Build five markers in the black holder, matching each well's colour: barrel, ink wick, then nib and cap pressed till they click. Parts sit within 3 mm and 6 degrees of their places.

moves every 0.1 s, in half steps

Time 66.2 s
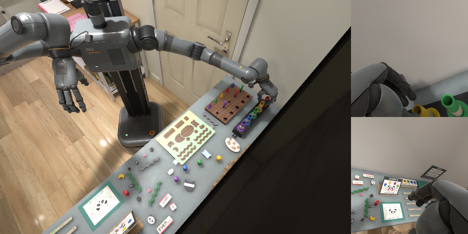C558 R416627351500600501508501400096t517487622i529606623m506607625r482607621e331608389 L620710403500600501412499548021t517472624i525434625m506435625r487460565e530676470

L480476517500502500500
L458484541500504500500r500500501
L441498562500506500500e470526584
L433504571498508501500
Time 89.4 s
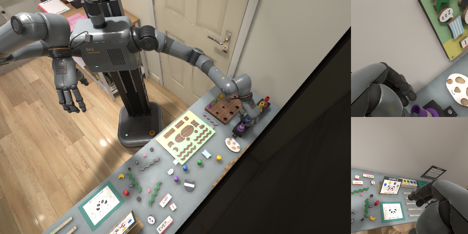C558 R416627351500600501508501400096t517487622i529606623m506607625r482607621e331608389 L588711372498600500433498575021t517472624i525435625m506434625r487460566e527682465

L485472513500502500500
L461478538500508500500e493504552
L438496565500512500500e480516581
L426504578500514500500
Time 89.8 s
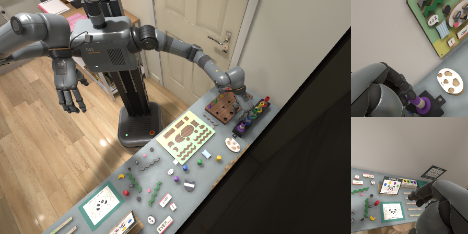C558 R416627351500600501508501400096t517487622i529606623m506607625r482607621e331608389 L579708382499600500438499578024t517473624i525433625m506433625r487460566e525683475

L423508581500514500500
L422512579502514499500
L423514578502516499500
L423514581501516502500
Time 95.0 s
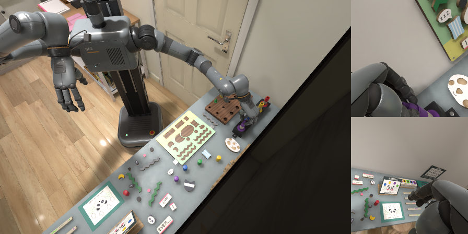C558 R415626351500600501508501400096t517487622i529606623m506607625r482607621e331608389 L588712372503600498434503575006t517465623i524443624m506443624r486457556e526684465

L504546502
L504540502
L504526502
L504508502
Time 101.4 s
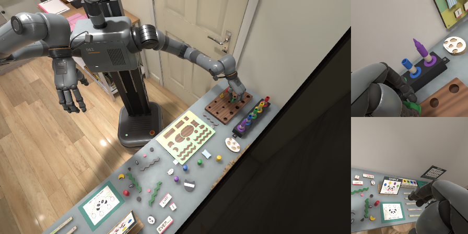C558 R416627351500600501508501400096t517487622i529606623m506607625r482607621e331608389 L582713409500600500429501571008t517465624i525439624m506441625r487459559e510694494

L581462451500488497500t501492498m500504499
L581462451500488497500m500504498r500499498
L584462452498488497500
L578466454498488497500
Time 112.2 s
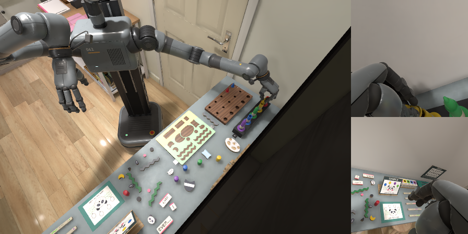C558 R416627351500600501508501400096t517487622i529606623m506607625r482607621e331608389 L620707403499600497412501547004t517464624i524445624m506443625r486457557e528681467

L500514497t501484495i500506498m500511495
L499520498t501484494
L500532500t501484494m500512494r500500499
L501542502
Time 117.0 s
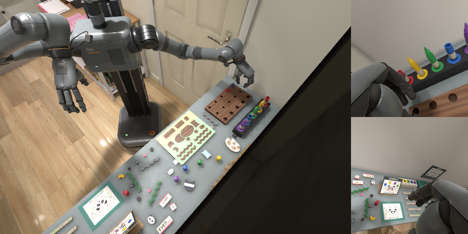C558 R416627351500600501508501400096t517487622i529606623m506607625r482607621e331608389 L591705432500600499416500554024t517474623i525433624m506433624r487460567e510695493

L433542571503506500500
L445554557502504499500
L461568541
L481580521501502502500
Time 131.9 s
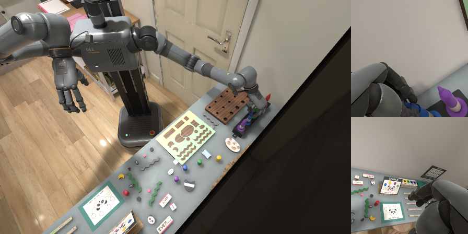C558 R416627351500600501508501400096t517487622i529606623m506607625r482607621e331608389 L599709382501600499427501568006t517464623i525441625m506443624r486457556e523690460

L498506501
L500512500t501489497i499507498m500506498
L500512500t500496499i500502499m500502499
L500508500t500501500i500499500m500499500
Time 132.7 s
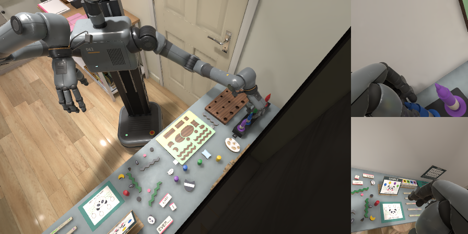C558 R416627351500600501508501400096t517487622i529606623m506607625r482607621e331608389 L599711382501600499427502568011t517467624i525438625m506440625r486457556e522690461

Lt500507500i501493500m500491500r500501505
Lt500505500i500495500m500494500r500501505
Li500499500m500498500r500501505
Lt500499500i500502500m500501500r500501505
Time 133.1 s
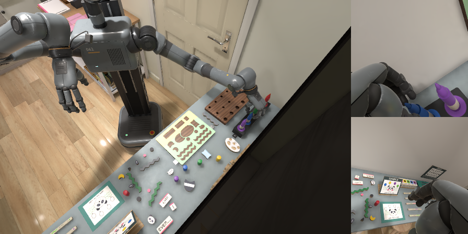C558 R416627351500600501508501400096t517487622i529606623m506607625r482607621e331608389 L599711382501600499427501568024t517473624i525432625m506433625r487459562e522690461

L500490500t500504500i500497500m500497500r500501505
L500474500
L497446500
L493418497
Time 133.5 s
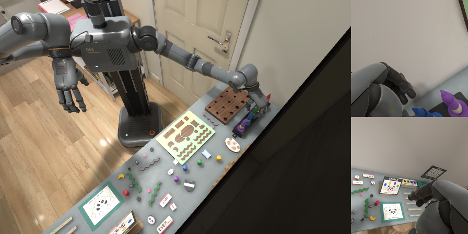C558 R416627351500600501508501400096t517487622i529606623m506607625r482607621e331608389 L598703382501600499427501568031t517477624i526429625m506430625r487460566e523689460

L475424483500504500500
L450454462500512500500
L431492446501518502500
L424516439501520502500
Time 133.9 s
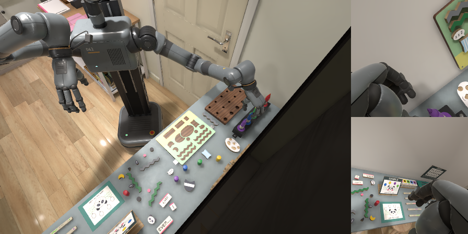C558 R416627351500600501508501400096t517487622i529606623m506607625r482607621e331608389 L587695373501600499434501575031t517477624i526429625m506430625r487460567e525686457

L423528438500522500500
L423530438500522500500
L421530439500520500500
L421530439500520500500
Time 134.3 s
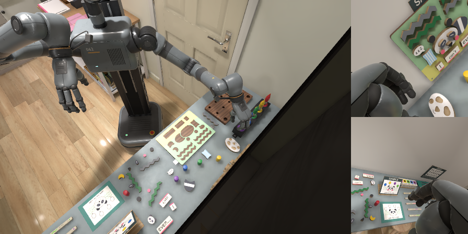C558 R416627351500600501508501400096t517487622i529606623m506607625r482607621e331608389 L570702360501600499446501584031t517477624i526429625m506430625r487460567e521691453

L421532439501520502500
L423530438501520502500
L423532438500520500500
L423530438500520500500
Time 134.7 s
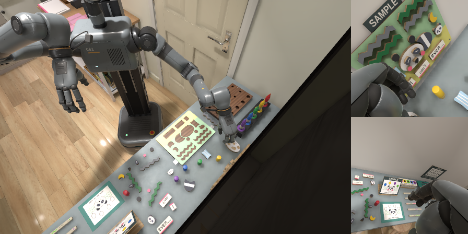C558 R416627351500600501508501400096t517487622i529606623m506607625r482607621e331608389 L555707348501600500458500591031t517477624i526429625m506430625r487460567e518694448

L421530439500520500500
L421530439498520501500
L424530439500520503500
L424530439501520502500
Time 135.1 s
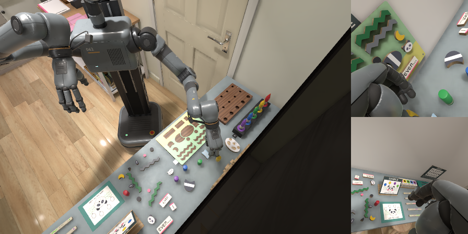C558 R416627351500600501508501400096t517487622i529606623m506607625r482607621e331608389 L538714334500600500472500596031t517477624i526429625m506430625r487460567e514695440

L435530448500518500500
L453528462500514500500
L472528478498508501500
L486530491
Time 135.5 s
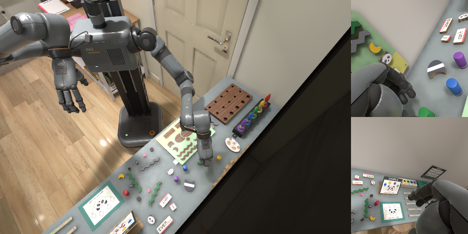C558 R416627351500600501508501400096t517487622i529606623m506607625r482607621e331608389 L526721325500600500483500598031t517477624i526429625m506430625r487460567e510696434

L496524498
L500510500
L500502500
hold
hold
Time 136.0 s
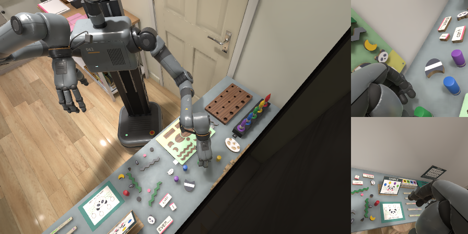C558 R416627351500600501508501400096t517487622i529606623m506607625r482607621e331608389 L526723325500600500482500598031t517477624i526429625m506430625r487460567e509697434

L500510500
L497526500t500498500i500503500m500501500
L497536500500500497500t500493500i499507500m500505500
L500538500
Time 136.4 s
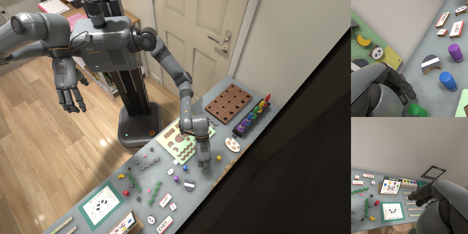C558 R416627351500600501508501400096t517487622i529606623m506607625r482607621e331608389 L526729325501600500482500598023t517473624i525434625m506432625r487460567e508699435

L500528500500500500500t500495500i499507500m500505500
L500512500t500495500i499507500m500505500
Lt500495500i499507499m500505500
Lt500498499i500503499m500501499
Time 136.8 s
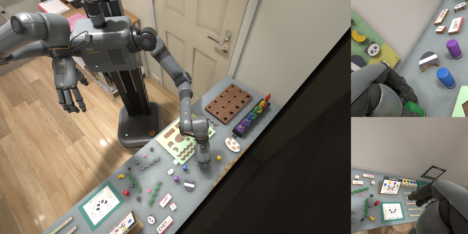C558 R416627351500600501508501400096t517487622i529606623m506607625r482607621e331608389 L526732325500600500482500598016t516471624i525439626m506437625r487460567e508699435

Lt501494498i500504499m500502499r500500498
Li500503499m500501499r500500497
Lt501492498i500504498m500503499
Lt501493498r500500497
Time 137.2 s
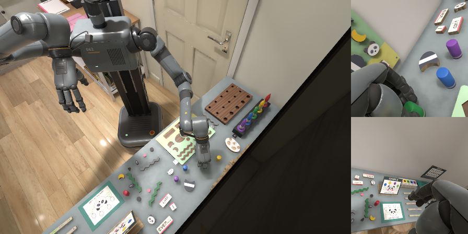C558 R416627351500600501508501400096t517487622i529606623m506607625r482607621e331608389 L526732325500600500482500598015t516470624i525439625m506437625r487459564e508699435

hold
L500488500t501494499i500505499r500500497
L501470502
L514448512
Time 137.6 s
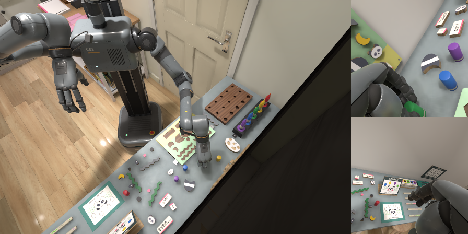C558 R416627351500600501508501400096t517487622i529606623m506607625r482607621e331608389 L526728325500600500482500598015t516470624i525439625m506437625r487459561e508699435

L533432528500498500500i500504499r500499499
L551434542500490500500
L563448553500480500500
L570458558500476500500
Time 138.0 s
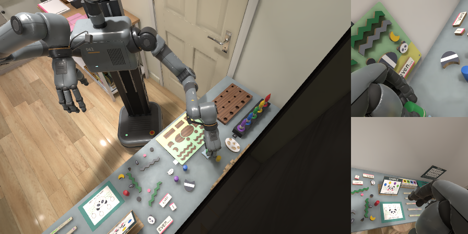C558 R416627351500600501508501400096t517487622i529606623m506607625r482607621e331608389 L538715335500600500472500596015t517470624i525439625m506437625r487459560e513696440

L575460562500478500500
L579462564500480500500
L579460564500480500500
L579460564500478500500
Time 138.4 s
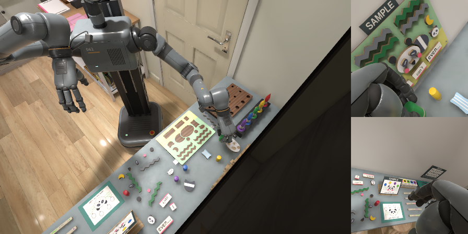C558 R416627351500600501508501400096t517487622i529606623m506607625r482607621e331608389 L553708347500600499460501591015t517470624i525439625m506437625r487459560e518694448

L579460564499478498500
L579462564499480498500
L579462564500480500500
L577462565502480499500
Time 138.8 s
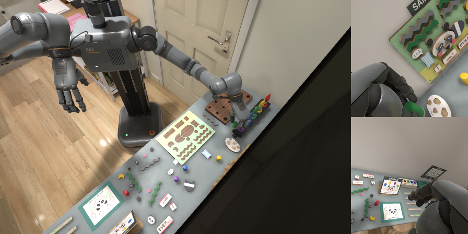C558 R416627351500600501508501400096t517487622i529606623m506607625r482607621e331608389 L573698363500600499444501583015t517470624i525439625m506437625r487459560e521691453

L577460565502480499500
L579462564500480500500
L579462564499480498500
L579462564499478498500
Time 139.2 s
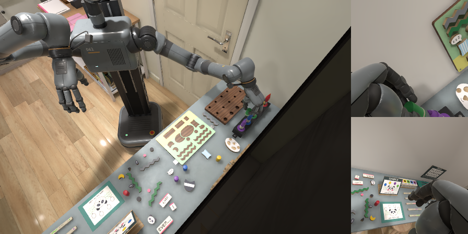C558 R416627351500600501508501400096t517487622i529606623m506607625r482607621e331608389 L588691375501600498434502575015t517470624i525439625m506437625r487459560e525686457

L579462564500476500500
L571470560500476500500e517470513
L559484551500478497500
L549506541500486497500
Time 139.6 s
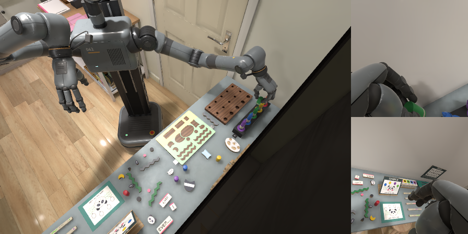C558 R416627351500600501508501400096t517487622i529606623m506607625r482607621e331608389 L604685389502600498421502561015t517470624i525439625m506437625r487459560e528680459

L540530531
L527544520
L511544509
L502532503
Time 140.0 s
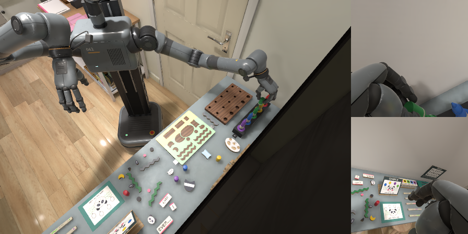C558 R416627351500600501508501400096t517487622i529606623m506607625r482607621e331608389 L609694393502600499420502560015t517470624i525439625m506437625r487459560e527682461

hold
hold
hold
L499502498
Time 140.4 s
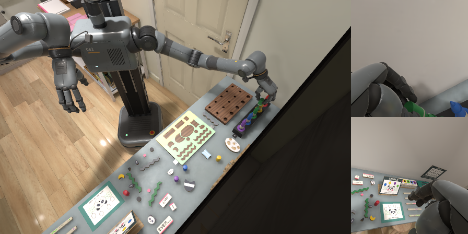C558 R416627351500600501508501400096t517487622i529606623m506607625r482607621e331608389 L609695393502600499420503560015t517470624i525439625m506437625r487459560e527683461

L499510496503498500500t502486496i499507498m500506498
L500520493504498502500t503476492i499512496m500510496
L500530493504500502500t504469487i499516494m500514494r500499499
L499538496r500499498
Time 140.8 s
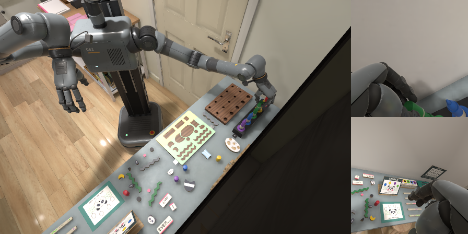C558 R416627351500600501508501400096t517487622i529606623m506607625r482607621e331608389 L609700391501600501420500560012t517468623i525440625m506437624r487458559e527683460

L500536500i499516494r500499498
L500532503t503472488m500515493r500500498
L498534501t503479492i499513496m500512495r500500498
L500538500t503480493i499512496m500511495
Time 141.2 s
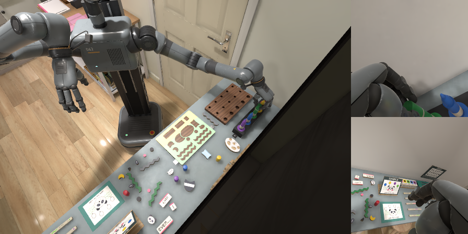C558 R416626351500600501508501400096t517487622i529606623m506607625r482607621e331608389 L609706392501600501420501560012t516468623i525440625m506437624r486458557e525686461

L500544500t503478492i499512496m500511495
L501554502t503475491i499514495m500512495
L504554502t504473489i499516494m500513495
L506548501t504472489m500514495
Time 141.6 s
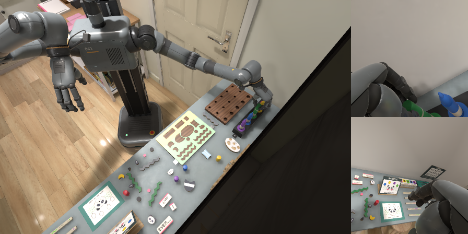C558 R414626352500600501508501400096t517487622i529606623m506607625r482607621e331608389 L609706392504600499420503560012t516468623i525441625m506437624r486457556e524687461

L506528501
L503506500
L503490500
L503476500
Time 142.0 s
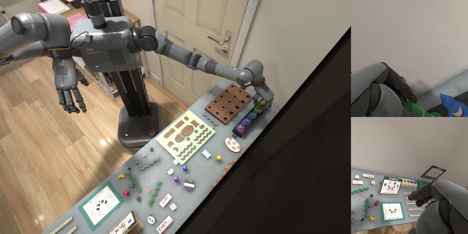C558 R416627351500600501508501400096t517487622i529606623m506607625r482607621e331608389 L609705391501600501420500560012t516468623i525441625m506437624r486457556e525686461

L500476500
L496484501
hold
hold
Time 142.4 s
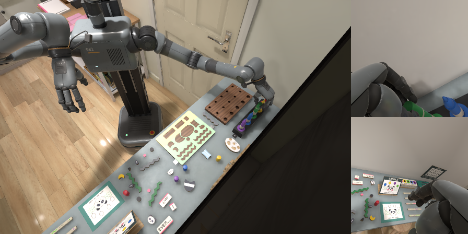C558 R416626351500600501508501400096t517487622i529606623m506607625r482607621e331608389 L609702392501600501420500560012t516468623i525441625m506437625r486457556e526685460

hold
hold
hold
L498508501
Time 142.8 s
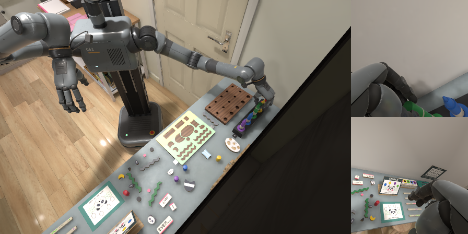C558 R416627351500600501508501400096t517487622i529606623m506607625r482607621e331608389 L609703392501600501420500560012t516468623i525441625m506437625r486457556e526685460

L500518500t503478492i499512495m500511495
L501518502t501492498i500504499m500504499
L501510502t500501500i500499500m500499500
Lt500501500i500499500
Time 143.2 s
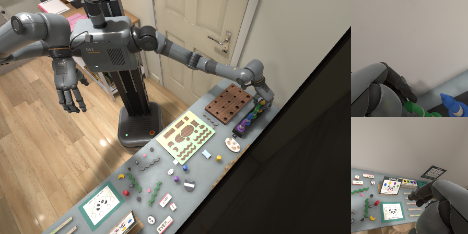C558 R416627351500600501508501400096t517487622i529606623m506607625r482607621e331608389 L609706392501600501420500560015t515470623i525440625m506436625r486457556e525686460

Lt500501500i500498500m500498500
Lt500501500i500498500m500498500
Lt500505500i501493500m500494500r500501502
Lt501507500i501489500m500491500r500501505
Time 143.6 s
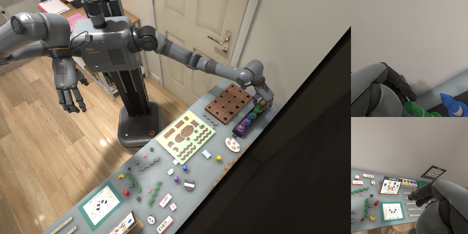C558 R416627351500600501508501400096t517487622i529606623m506607625r482607621e331608389 L609706392501600501420500560021t515472623i525436625m506433625r486458556e525686460

Lt501505500i501492500m500495500r500502506
Li500497500m500500499r500502506
L499490498m500502500r500501505
L499472498r500500504
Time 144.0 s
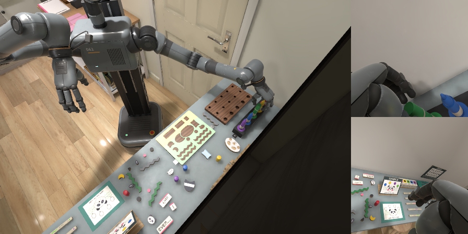C558 R416627351500600501508501400096t517487622i529606623m506607625r482607621e331608389 L609704392501600501420500560031t516477623i526429625m506429625r487460565e525686460

L495446496
L487420492
L468430479500506500500
L441472459500516500500
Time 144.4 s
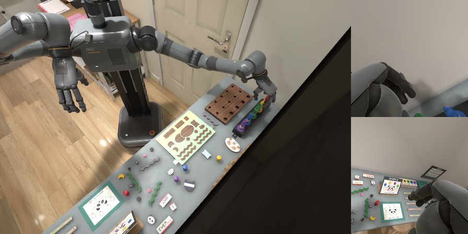C558 R416626351500600501508501400096t517487622i529606623m506607625r482607621e331608389 L604691388501600501422501563031t516477623i526429625m506429625r487460566e527682459

L422510443501522502500e488520501
L415524438501524502500
L413526437498522501500
L410528437498522501500
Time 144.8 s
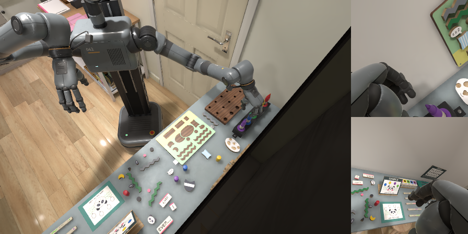C558 R416627351500600501508501400096t517487622i529606623m506607625r482607621e331608389 L585696375501600501434500575031t516477623i526429625m506429625r487460566e524687458

L411526436501524502500
L411526436501524502500
L413526437498522501500
L413526437498522501500
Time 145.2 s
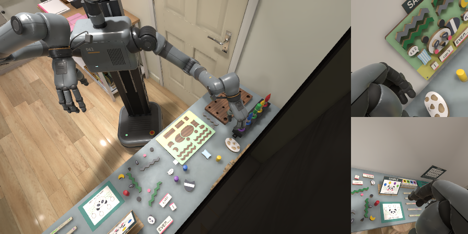C558 R416627351500600501508501400096t517487622i529606623m506607625r482607621e331608389 L569701362501600501446500584031t516477623i526429625m506429625r487460566e521692455

L413526437500522500500
L413526437500522500500
L413526437500522503500
L414524436500522503500
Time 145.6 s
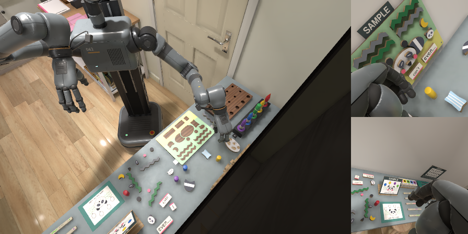C558 R416627351500600501508501400096t517487622i529606623m506607625r482607621e331608389 L547707347500600501463500593031t516477623i526429625m506429625r487460566e517695449

L414526436498522501500
L413526437500522500500
L413526437500522500500
L413526437498522501500
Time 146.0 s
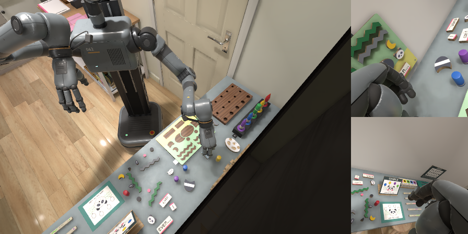C558 R416627351500600501508501400096t517487622i529606623m506607625r482607621e331608389 L530712335501600501477499597031t516477623i526429625m506429625r487460566e513696440

L413526437498522501500
L415524438500522500500
L426524445498520501500
L443524460498516501500
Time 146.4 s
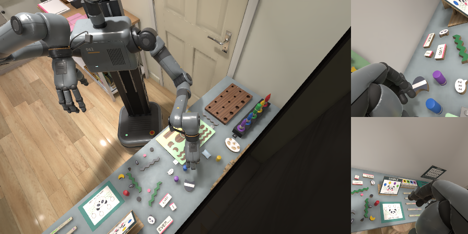C558 R416627351500600501508501400096t517487622i529606623m506607625r482607621e331608389 L510718320500600500494500600031t516477623i526429625m506429625r487460566e508696430

L464526474498510501500
L482530489
L492526496
L499514498500500500500
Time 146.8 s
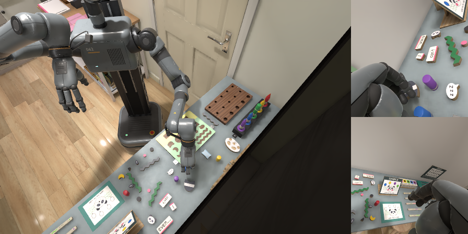C558 R416627351500600501508501400096t517487622i529606623m506607625r482607621e331608389 L507723318500600500497500600031t516477623i526429625m506429625r487460566e505698428

hold
hold
hold
L500514500
L500530500t501498500i500505500m500503500
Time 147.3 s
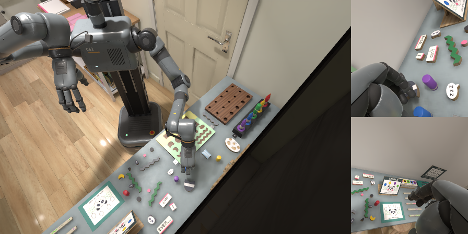C558 R416627351500600501508501400096t517487622i529606623m506607625r482607621e331608389 L507725318500600500497500600031t516477623i526429625m506429625r487460566e505698428

L500540500t501495500i499507500m500506500
L500536500i499507499
L500522500t500496500i499507499m500506499
Lt500497500i499506500m500506500
